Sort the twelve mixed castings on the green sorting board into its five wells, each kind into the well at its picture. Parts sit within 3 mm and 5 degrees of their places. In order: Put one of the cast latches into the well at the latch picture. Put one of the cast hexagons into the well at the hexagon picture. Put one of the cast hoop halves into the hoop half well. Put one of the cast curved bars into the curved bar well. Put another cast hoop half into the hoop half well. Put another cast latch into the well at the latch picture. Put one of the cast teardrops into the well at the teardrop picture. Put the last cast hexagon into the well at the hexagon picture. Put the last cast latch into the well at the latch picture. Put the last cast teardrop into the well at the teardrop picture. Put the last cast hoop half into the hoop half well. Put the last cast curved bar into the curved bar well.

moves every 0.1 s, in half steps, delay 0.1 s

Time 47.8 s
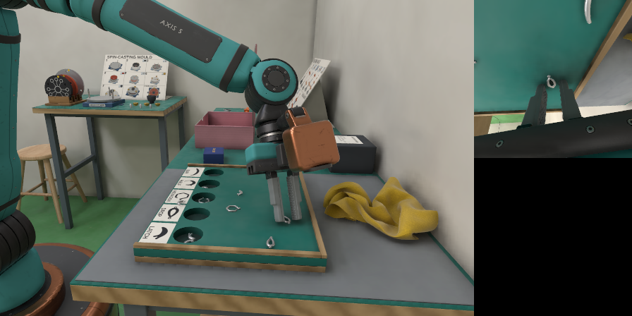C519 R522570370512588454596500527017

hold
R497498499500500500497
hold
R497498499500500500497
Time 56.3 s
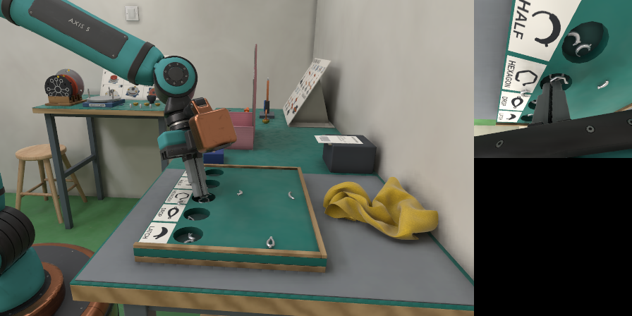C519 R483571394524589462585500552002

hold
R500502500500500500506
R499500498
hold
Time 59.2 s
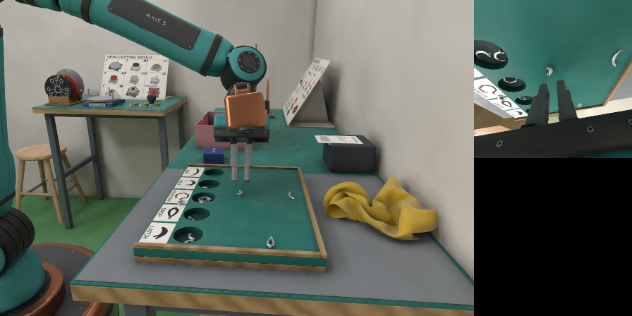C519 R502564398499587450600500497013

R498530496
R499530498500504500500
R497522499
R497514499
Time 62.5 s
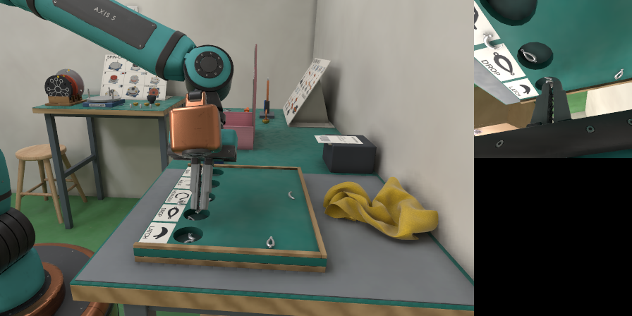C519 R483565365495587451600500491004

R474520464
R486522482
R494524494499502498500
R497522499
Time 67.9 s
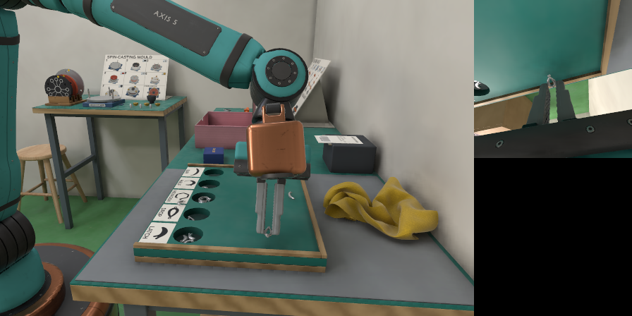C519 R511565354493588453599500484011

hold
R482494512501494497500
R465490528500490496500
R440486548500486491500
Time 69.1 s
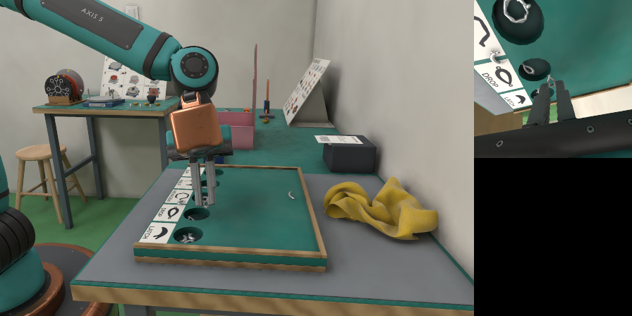C519 R485566376513587453599488505011

R484522513
R494524506501494497500
R498524501
R498518501
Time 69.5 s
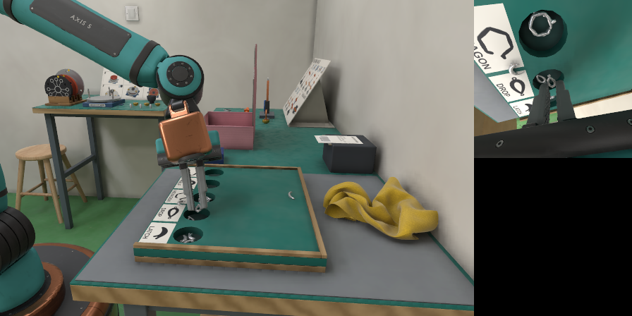C519 R483570377517587454599486510011

R497512499
hold
R497502499500500500505
hold
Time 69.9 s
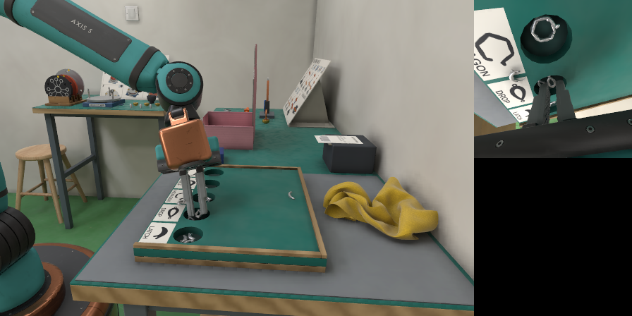C519 R483572377517587454599486510016

hold
R500498500
hold
hold
R498480501
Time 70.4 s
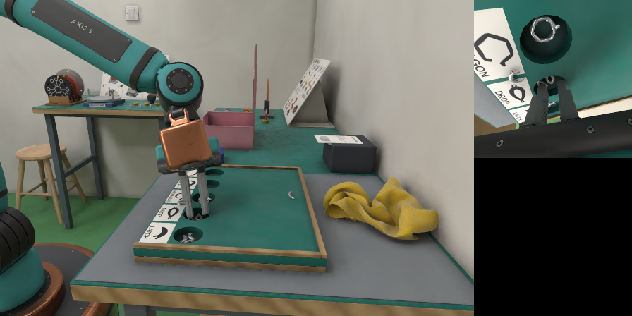C519 R483572377517587454599486510016

R496464502500502500500
R485454510500510504500
R471458522498518510500
R455468538500528516500
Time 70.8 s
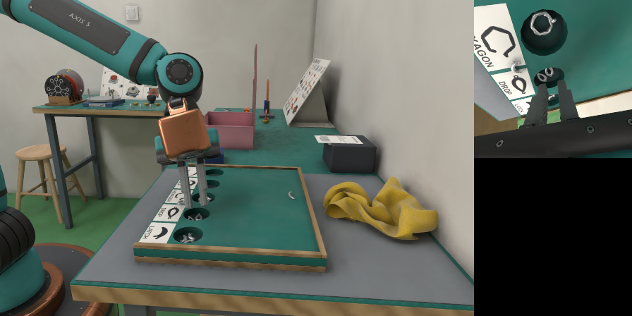C519 R482566378513588454599488506016

R443478546501532518494
R447488544501532518500
R457496534501528515500
R473500521501520511500
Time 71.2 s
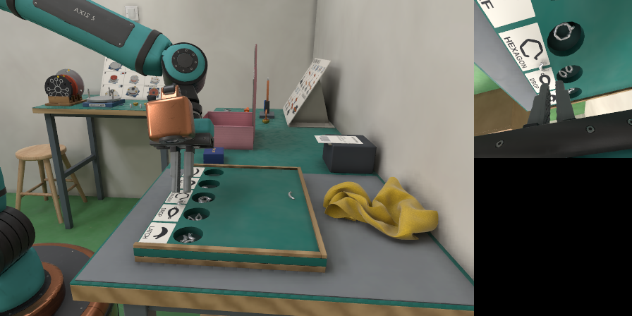C519 R474564385497588453599497489010

hold
hold
hold
hold
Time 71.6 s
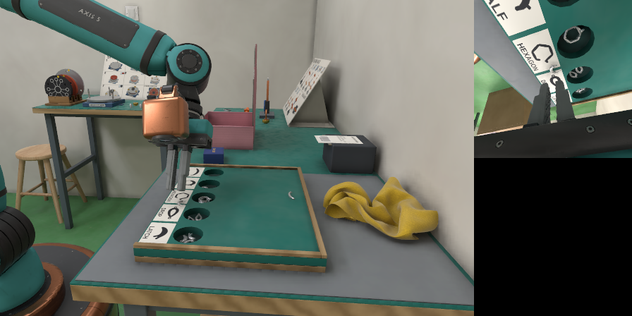C519 R472564387492588453599500484010

R500510500500504500500
R500522500500508500500
R499532498500510500500
R499530498500508500500
R497522499500506500500
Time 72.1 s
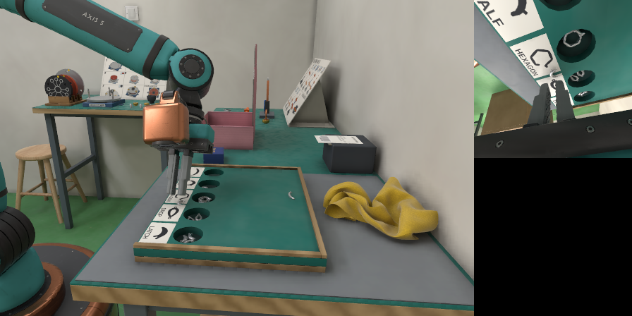C519 R472568386490588454598500480010

R498512501
R498506501
hold
hold
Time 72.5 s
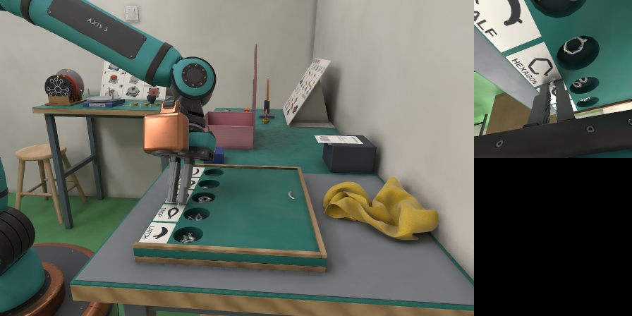C519 R472570386490588454598500478010

R497500499500500500497
hold
R497502499500500500497
hold
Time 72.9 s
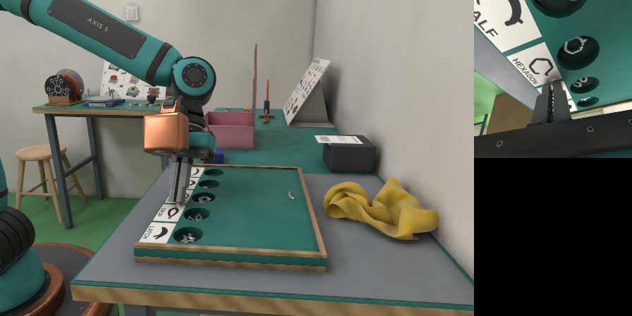C519 R472570387489588454598500478003

R497496499
R497486499
R499476503
R502466508500500500508
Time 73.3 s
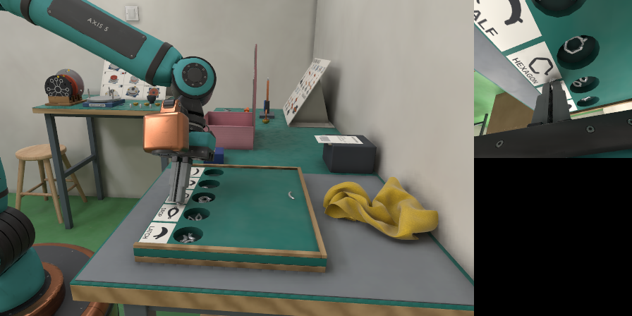C519 R472569386489588454597500478003

R505468509
R504478507
hold
hold
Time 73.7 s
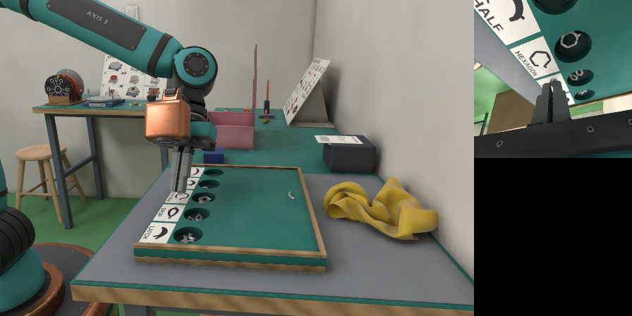C519 R473565388489588454597500478003

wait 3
R507494517500494500500
R516492539500488500500
R530490565500482500500
R541492585502478499500
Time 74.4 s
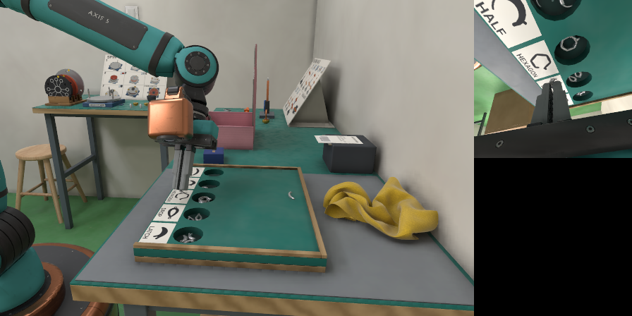C519 R474564391491588453598500482003

R547500597502476499500
R547510600502476499500
R538518584502478499500
R529518562502480499500
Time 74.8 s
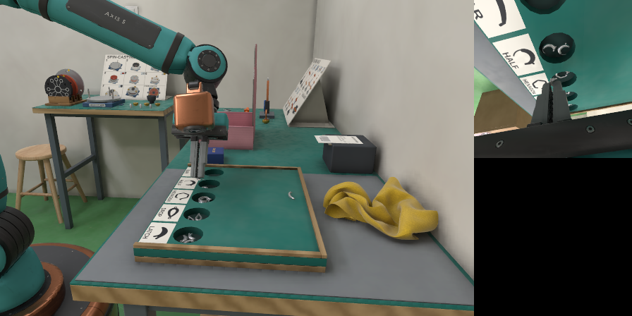C519 R482565407497588452600501495003

R517522536502484499500
R507526517502488499500
R501528506
R498524501500496500500
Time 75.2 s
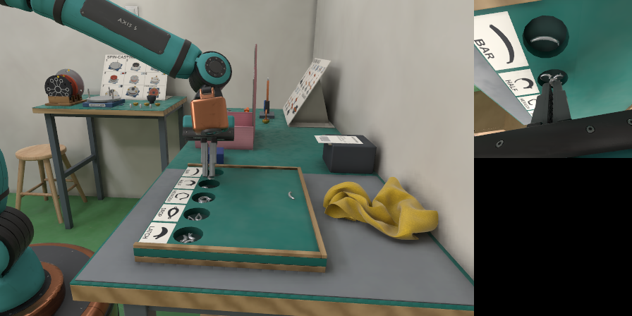C519 R485569413501588453600500504003

R499518498
R499512498
R497508499
R497504499500500500510
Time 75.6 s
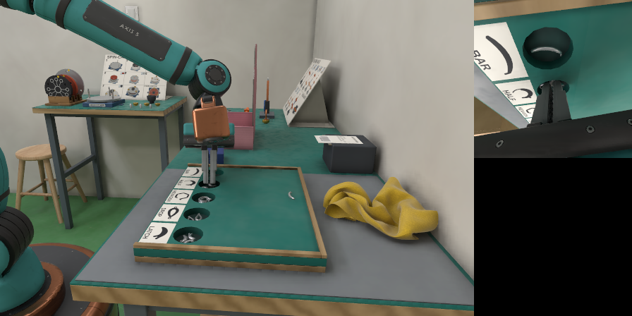C519 R485572413502588453600500505003

R497500499500500500505
R497498499500500500497
hold
hold
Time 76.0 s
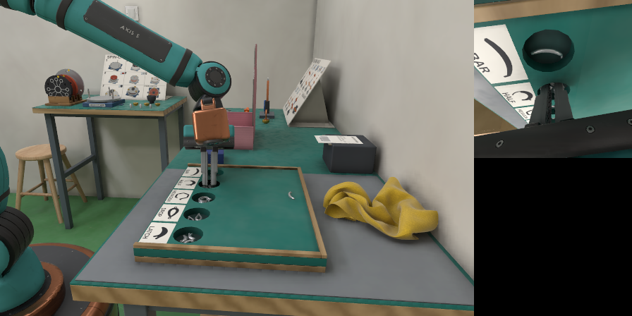C519 R485573413502588453600501505011

R497498499500500500497
hold
hold
R497498499500500500503
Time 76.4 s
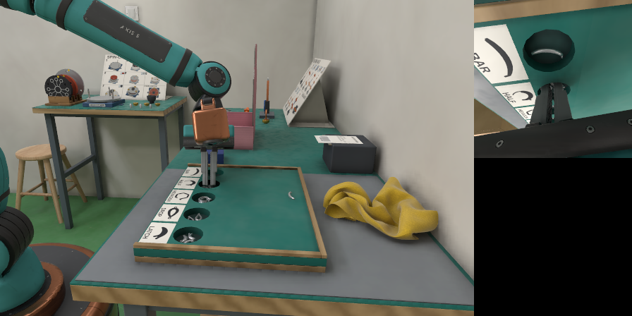C519 R485573413502588453600501505006

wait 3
R500478500
R504460498
R522452490501502497500
R546456480501506497500
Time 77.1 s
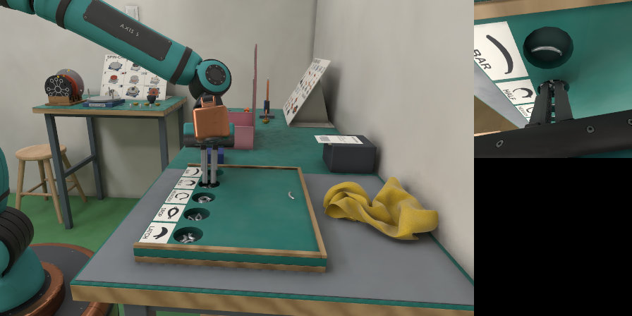C519 R485569413502588453600501505007

R581462465500508500500
R608464456500510500504
R624472447500510500500
R627482445500510500500
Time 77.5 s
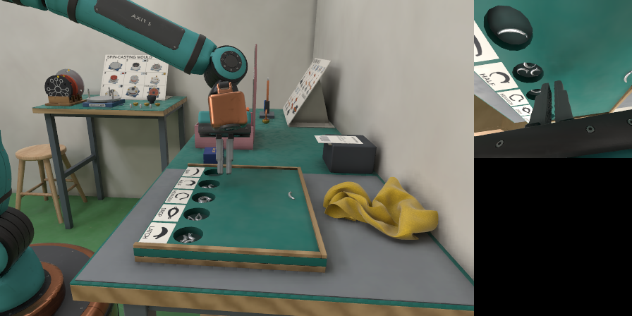C519 R499563408500588453600500500011

R622496448500510500500
R615504452499508498500
R595508461499508498500
R570508469499506498500
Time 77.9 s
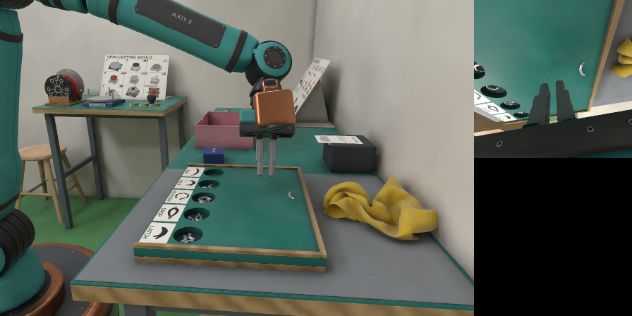C519 R519563400497588453600501495011

R540504481
R518502491499502498500
hold
hold
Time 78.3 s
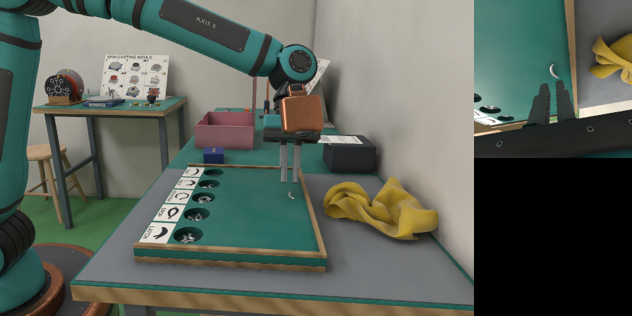C519 R526564396496588453600500492011

hold
R499510498
R498522496500498500500
R498530496500496500500
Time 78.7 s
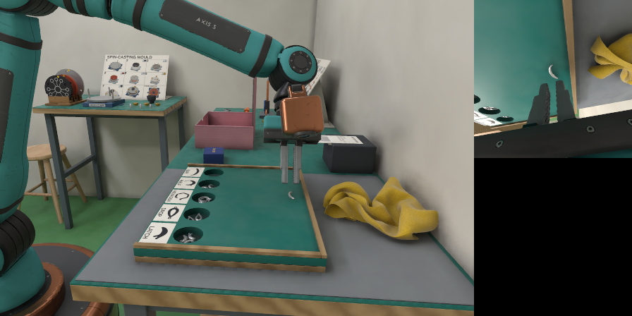C519 R527565396496588453600500492011

R498530496
R499520498
R497512499
hold
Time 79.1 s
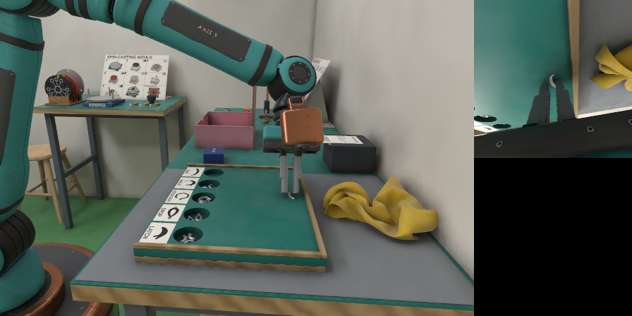C519 R527570396497588453600500494011

hold
hold
R499498498500500500497
hold
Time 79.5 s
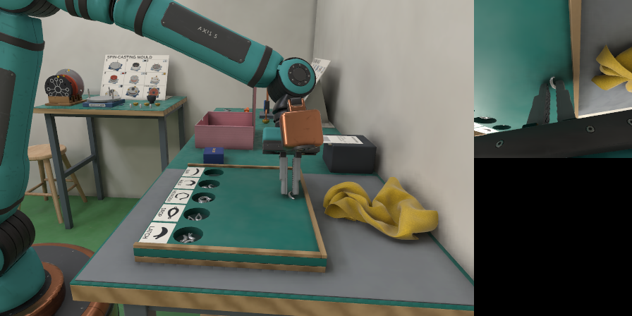C519 R527570396497588453600500494005

R499498498500500500497
hold
R497498499
hold
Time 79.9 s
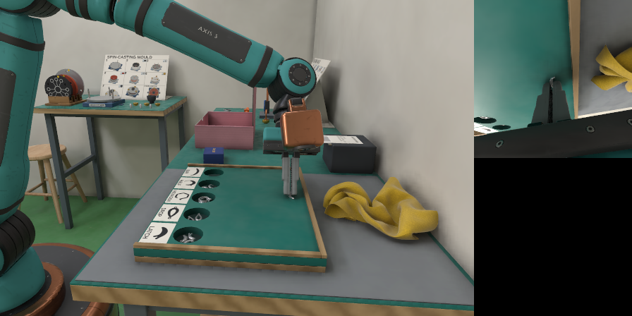C519 R527570396497588453600500494003

R497494499
R497484499500500500508
R496474502
R491466505
R489468506
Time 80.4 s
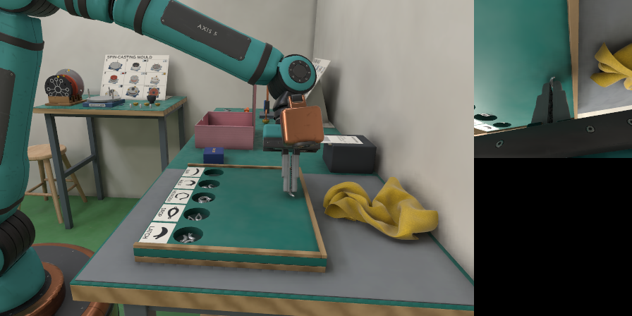C519 R526567396497588453600500494003

hold
hold
hold
hold
hold
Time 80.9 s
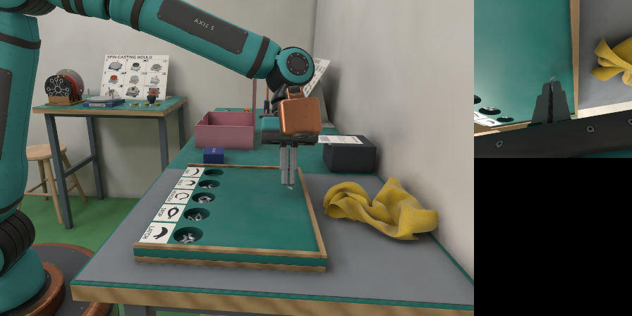C519 R526565397497588453600500494003

R497496499
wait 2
R480492513500492500500
R461488530500482500500
R434484551502474499500
R418484567502470499500
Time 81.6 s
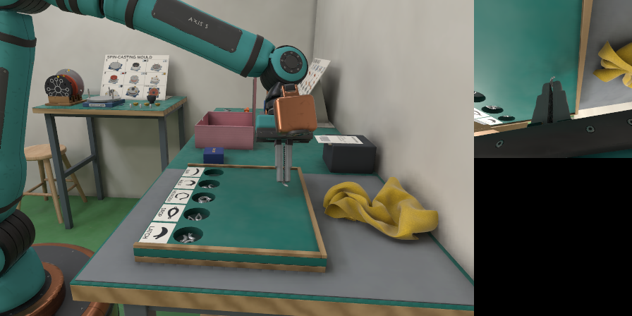C519 R521564401500588453600500502003

R407488577502468499500
R403492581500466500500
R401500582500466500500
R402506580500466500500
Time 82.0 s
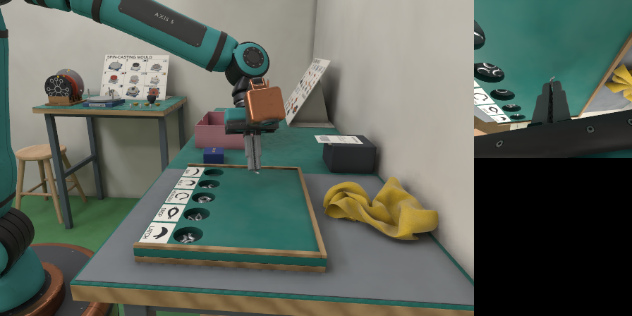C519 R506563414510588453598500520003

R407514577503468501500
R413518571503468501500
R429518558503468501500
R445516545500470500500
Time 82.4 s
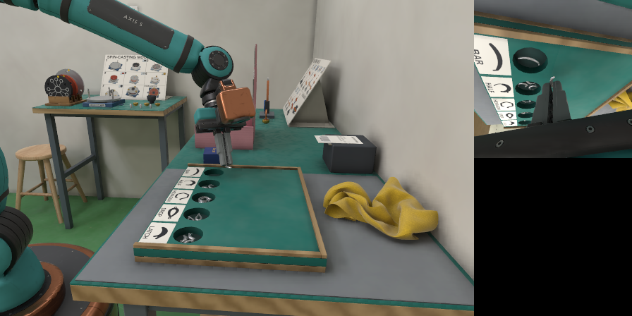C519 R491565426518588456592500538003

R467518527500476500500
R482522514502484499500
R493526504503490501500
R498524501
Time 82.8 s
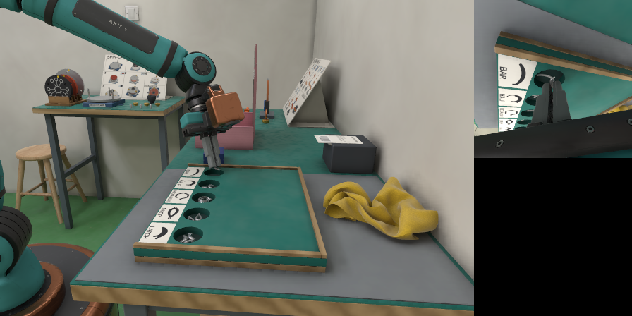C519 R487569429523588459587500548003

R499518498
R497512499
R497508499
R497504499500500500510
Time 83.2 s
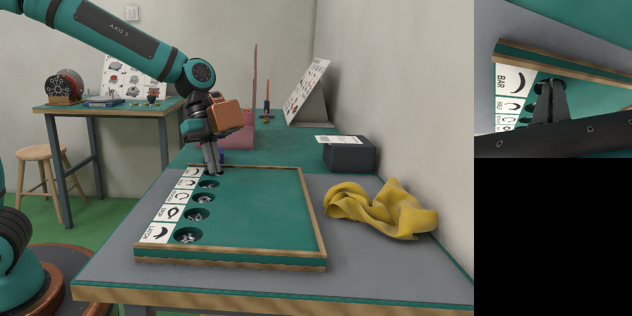C519 R487572429523588459587500549003

R497500499500500500506
hold
hold
hold
R500498500
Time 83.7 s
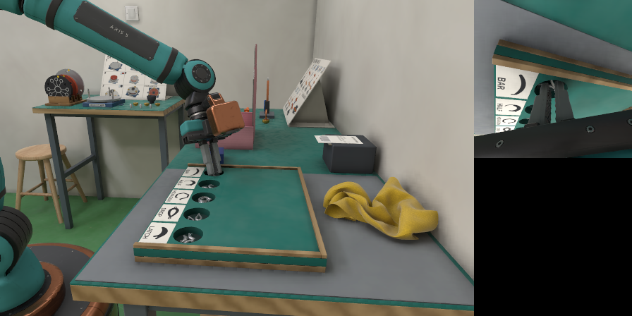C519 R487572429523588459587500549008

hold
hold
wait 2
R497478499
R497460499500498500500
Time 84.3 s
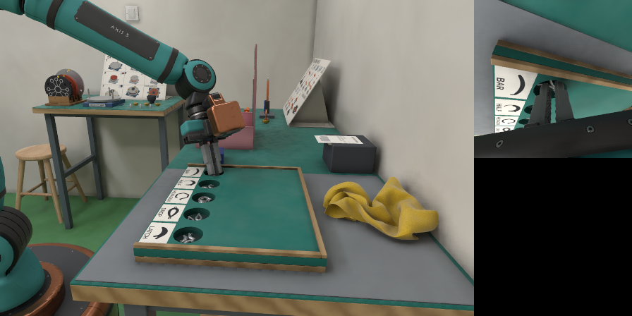C519 R488572429523588459587500549008

R492446498500488500500
R486442494500476500500
R477430492503466501500
R472416490503458501540
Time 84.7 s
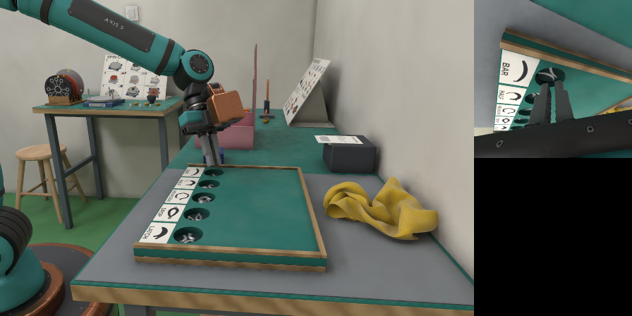C519 R487565429526589461583501556008

R469406489503456501540
R468404490503454501540
R468402490503454501540
R468404490502454504540
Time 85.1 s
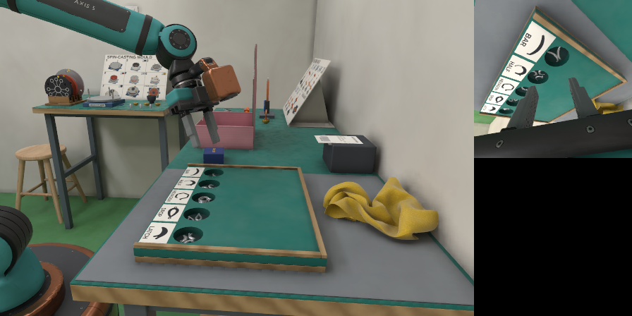C519 R482550427533589470566500575064

R468406490501454502535
R470414491501456502500
R474430494501460502500
R482446496501466502500
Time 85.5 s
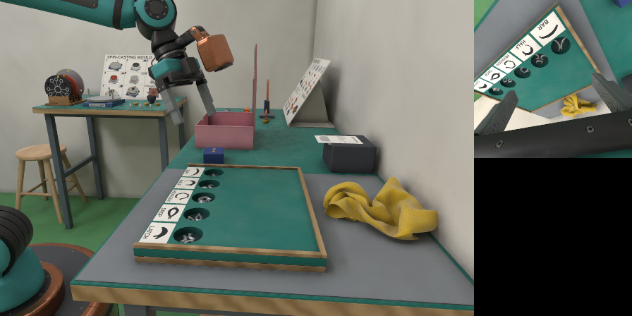C519 R477535426539590480545500589110

R489466497501478502500
hold
hold
hold
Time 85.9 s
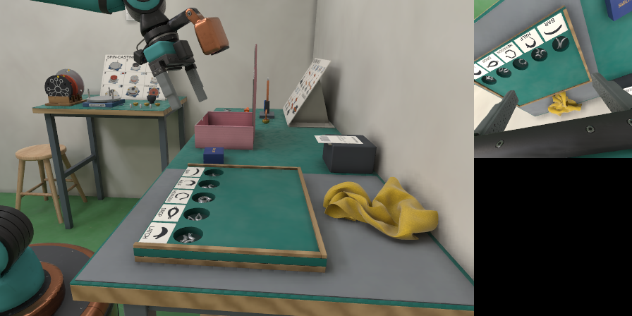C519 R475530425540591486533500594110

R498498501
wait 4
R498500501
hold
hold
R498498501
hold
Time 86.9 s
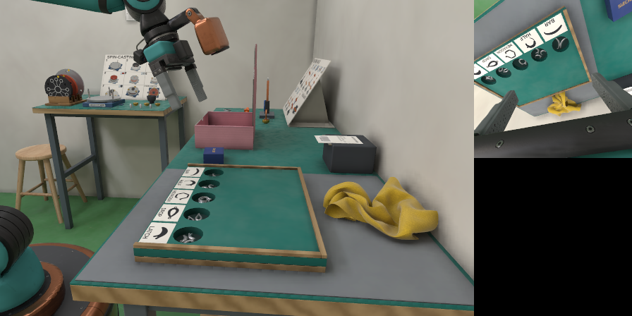C519 R475530425540591486534500594110

hold
hold
hold
hold
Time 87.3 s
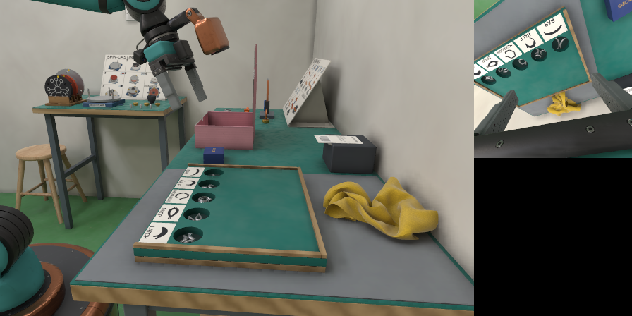C519 R475530425540591486534500594110

hold
hold
hold
hold
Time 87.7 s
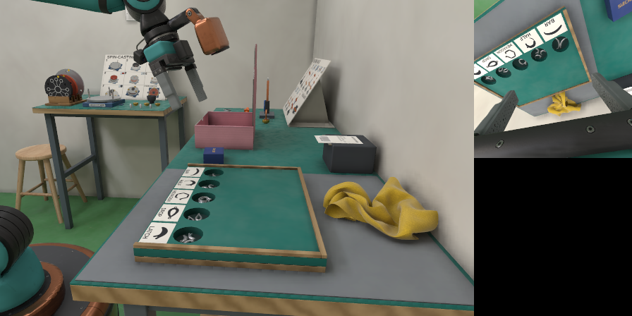C519 R475530425540591486534500594110

done
